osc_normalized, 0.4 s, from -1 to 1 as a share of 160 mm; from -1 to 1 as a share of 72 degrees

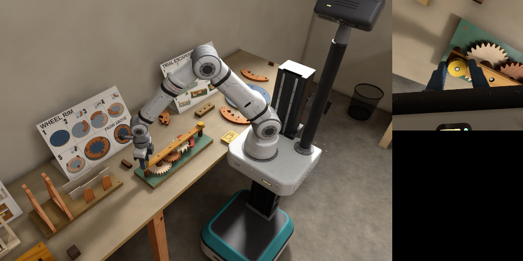R 454 -346 86, 0 0 -100, -85 -52 0, 39. Base. Camera 989 429 1113, -56 -49 -67, -66 75 0

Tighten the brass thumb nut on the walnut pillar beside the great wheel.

[-0.004, -0.004, 0.000, 0.000, 0.000, -0.046, 0.64, 0.000, 0.000, 0.000]
